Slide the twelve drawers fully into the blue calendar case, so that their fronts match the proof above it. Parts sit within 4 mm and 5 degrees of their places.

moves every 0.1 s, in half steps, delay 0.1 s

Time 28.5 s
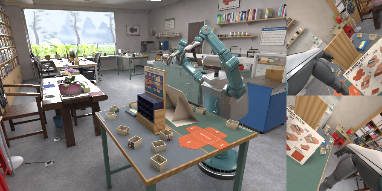C517 R574558687500600500405500470096t515488623i521606624m504606625e605558748 L580536569500600500595500530096t515512623i521394624m504394625e649541561

hold
R502494499 L503494501
R503484501e485496493 L504482501e491494503
R505468502e478488486 L505468502e487484505
R505456502e485474486 L504456501499500503500e489472512
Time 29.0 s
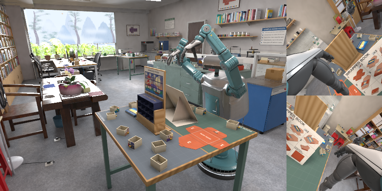C517 R574555687500600500405500470096t515488623i521606624m504606625e604557748 L581533570500600500595500530096t515512623i521394624m504394625e648541562

R504448501501500502500e495464485 L504446501e492462532
R500450500e501460489 L501448502e495458540
R498456501e505460496 L498456501e498460532
R500460500e506462498 L500460500e500460525
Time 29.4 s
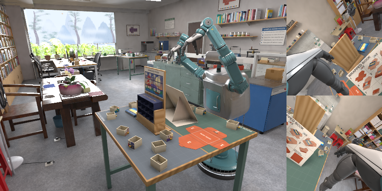C517 R575544688499600500405499470096t515488623i521606624m504606625e603550745 L582523570499600500595501530096t515512623i521394624m504394625e647533567

R499460498e506462498 L499460498e503460527
R499460498e506462498 L498460501e505456528
R500462500e506462500 L498462501500500500500e505456528
R498462501e506464498 L497460499e508452542
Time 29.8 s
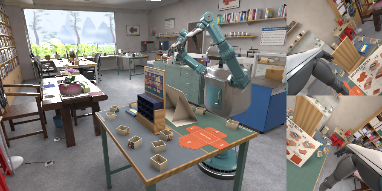C517 R575536687499600500405499470096t515488623i521606624m504606625e604542744 L582514570499600500595501530096t515512623i521394624m504394625e648524573

R497462499e505464496 L497462499e511448551
R497462499e505464496 L496462501e514450546
R497466499e504464499 L496464499e509456520
R497472499499500498500e505468502 L497472497e501466497
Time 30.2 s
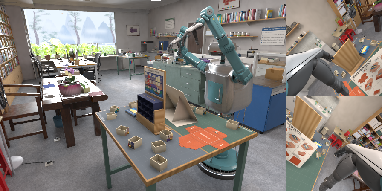C517 R575527687499600500405499470096t515488623i521606624m504606625e605534743 L581506570499600500595501530096t515512623i521394624m504394625e650514582

R496486499e503482503 L496486495e503478503
L497498499e504486511
L499502503e503494508
R500498500
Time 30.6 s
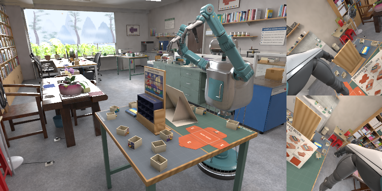C517 R574525687500600500405500470096t515488623i521606624m504606625e606530744 L581504569500600500595500530096t515512623i521394624m504394625e651508584

L502498499
L502498499500500500500
R496516493503496501500t500505501i500495501m500494500e500502506
R486546477505488502500t500511501i500489501m500489500e501510515 Le499500496
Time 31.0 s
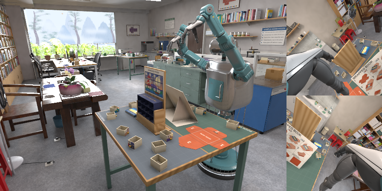C517 R574525687500600500405500469096t515488623i521605624m504606625e606530743 L581504569500600500595500530096t515512623i521394624m504394625e651508584

R479578465508480504500t500511501i500488501m500488500e500518519
R474600454510474505500t500507501i500495500m501500500e490532514
R472610448512470504500t500509501i500496501m500498500e479542505
R472612448510470505500t500502500i500499500m500497500e474544498
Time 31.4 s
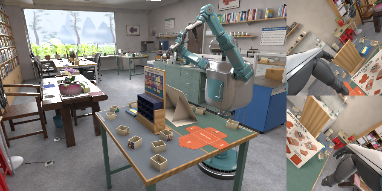C517 R569543679496600507411500455081t515499625i521594626m504597625e605534746 L581504569500600500595500530096t515512623i521394624m504394625e651508585

R469612447511470507500t500502500i500496500e472548493 Le496504493
R472612448510470509500t500500499i500498499m500495500e470552487
R471614446510470509500t500505500i500498500m500498500e471554484
R471612446510470509500t501518500i500491501m500494500e475548481
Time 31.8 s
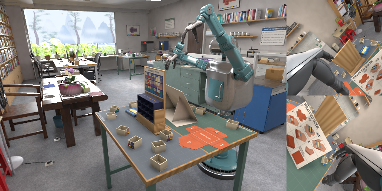C517 R562567668489598514423500436073t515503625i521590625m504592625e599544745 L581504569500600500595500530096t515512623i521394624m504394625e651508584

R476602453507472508500t500502500i500498500m500499500e479542482
R479586463504478507500t500495500i500502500
R485558475504486505500t499490499i500505499
R494524487
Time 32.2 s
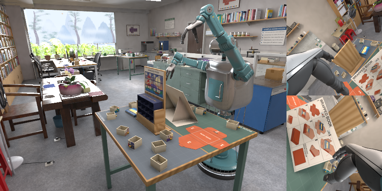C517 R557587659481597516436500423068t515507625i521589626m504590625e594553741 L581504569500600500595500530096t515512623i521394624m504394625e651508584

R499504498501498502500
hold
hold
hold
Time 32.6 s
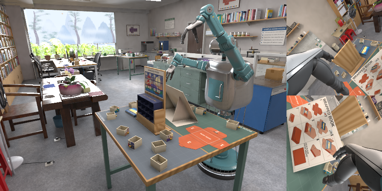C517 R557589658479596517438500422072t515503624i521590625m504590625e593555740 L581504570500600500595500530096t515512623i521394624m504394625e651508584

hold
R500498500 B498503498
B495509495
B491517491
B488523487
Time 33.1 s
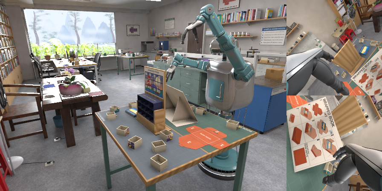C517 R558589658480597517437500423072t515503624i521590625m504590625e595555740 L582504569500600500596500529096t515512623i521394624m504394625e652508583

B484529483
B481535480
B479540477
R501498497500500500500 B477545474
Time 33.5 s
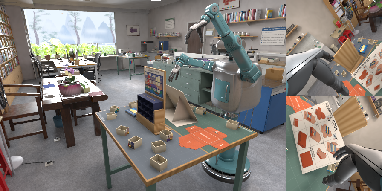C517 R570589655481596518433500426072t515503624i521590625m504590625e610555734 L588504565500600500597500524096t515512623i521394624m504394625e658508575

R499500498 B474550472
B472554470
B471556468
B470559466
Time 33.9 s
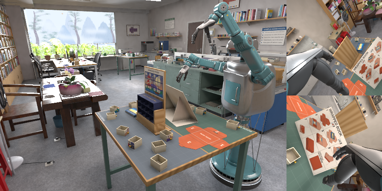C517 R588589647482597519426500432072t515503624i521590625m504590625e634555724 L599504556500600500599500515096t515512623i521394624m504394625e669508561

B469561465
B468562464
B468562464
B468562465
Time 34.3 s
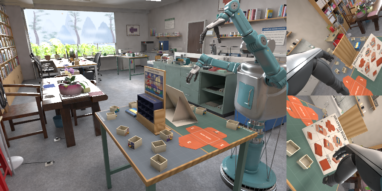C517 R609589637485597521419500441072t515503624i521590625m504590625e662555709 L609504545500600500600500504096t515512623i521394624m504394625e679508543

B469560466
B470558467
B471556468
B473553470
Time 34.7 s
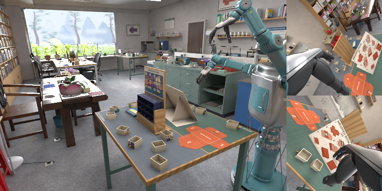C517 R628589624487596523414500450072t515503624i521590625m504590625e689555690 L619504533500600500600500493096t515512623i521394624m504394625e688508523

B475549472
B477544475
B479539477
B482534480
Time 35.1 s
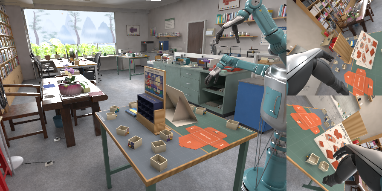C517 R642589613489596524410500457072t515503624i521590625m504590625e709555672 L625504523500600500599500485096t515512623i521394624m504394625e694508507

B485528484
B489521488
B492515492
B495508495
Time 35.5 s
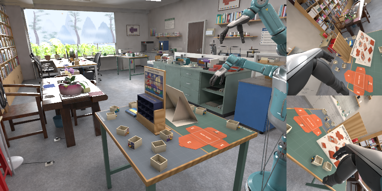C517 R649589606490596524408500461072t515503624i521590625m504590625e720555662 L628503517500600500598500481096t515512623i521394624m504394625e696508497

hold
hold
hold
hold
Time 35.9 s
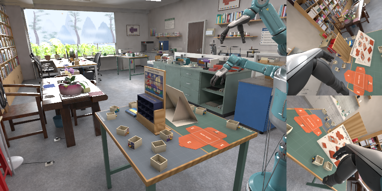C517 R650589606490597524408500462072t515503624i521590625m504590625e722555660 L629504517500600500598500480096t515512623i521394624m504394625e697508495

hold
hold
hold
R486526490503492501500
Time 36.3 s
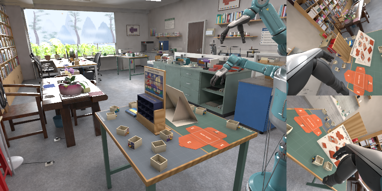C517 R650589606490597524408500462072t515503624i521590625m504590625e722555660 L629504517500600500598500480096t515512623i521394624m504394625e697508495

R473554477508484504500
R460580469510476505500
R454592465511472507500
R452598464511470507500
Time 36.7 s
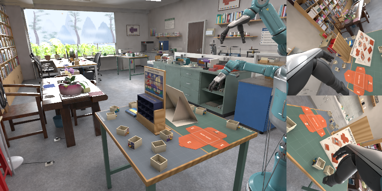C517 R644601601484595528413500450072t515503624i521590625m504590625e718559657 L629504517500600500598500480096t515512623i521394624m504394625e697508495

R452598464509470508500e468542473
R454596469509474508500
R459590478507478508500
R470576491504486507500
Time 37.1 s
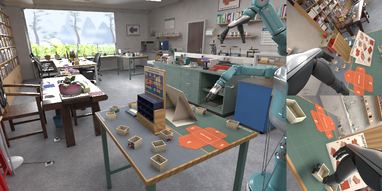C517 R633622594474592531425501434072t515503624i521590625m504590625e711569652 L629504517500600500598500480096t515512623i521394624m504394625e696509495

R479556505501492504500
R489532506
hold
R498502501
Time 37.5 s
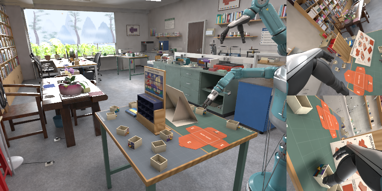C517 R629632595470591530429500430072t515503624i521590625m504590625e709576649 L629503517500600500598500480096t515512623i521394624m504394625e696509495

hold
hold
hold
R494520508t500502500i500499500m500499500
R489540517500502500500t500510501i500495501m500497500
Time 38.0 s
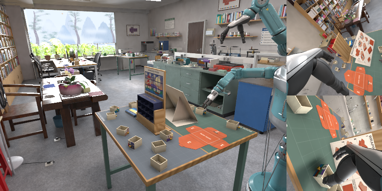C517 R629632595470591530429500430072t515503624i521590625m504590625e709576649 L629504517500600500598500480096t515512623i521394624m504394625e696509495

R484554520t500504500i500497500m500498500
R483556518t500506500i500497500e497520491
R485550518t501513499i500491500m500495500
R486540515t500501500i500499500m500499500
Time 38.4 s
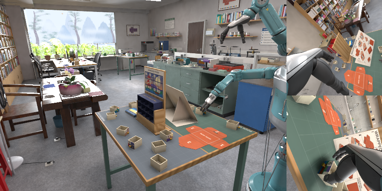C517 R626642599471591530428500431063t515509624i521586626m504588625e709580648 L629504517500600500598500480096t515512623i521394624m504394625e697509495

R492526509t500496500i500501500m500498500
Rt500492500i500504500
Rt500495500i500502500
R500498500t500498500
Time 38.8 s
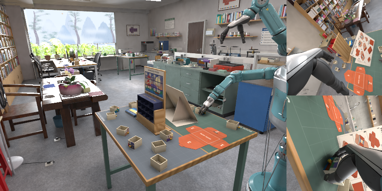C517 R624648601471591530428500431061t515510624i521585626m504586625e709583647 L629504517500600500598500480096t515512623i521394624m504394625e697508495

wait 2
Rt500505500i500496500m500495500 Lt500495501i500505501m500506500
Lt500489501i500511501m500511500
Rt500505500i500496500m500495500 Lt500489501i500512501m500512500
Rt500504500i500495500m500495500 Li500506500m500499500
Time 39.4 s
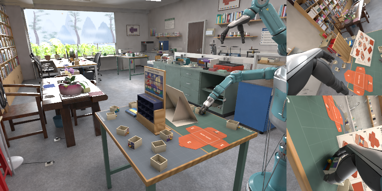C517 R624648601471591530428500431057t515511624i521583626m504582625e709583647 L629504517500600500598500480092t515507624i521400625m504399625e697508495

Rt500504500m500495500 Lt500494501i500503500m500501500
Rt500499500i500495500m499500500 Lt500498500m500503500
Rt500502500i500498500m500499500 Lt500497500i500503500m500505500
Rt500510499i500495499m500497499 Lm500505500
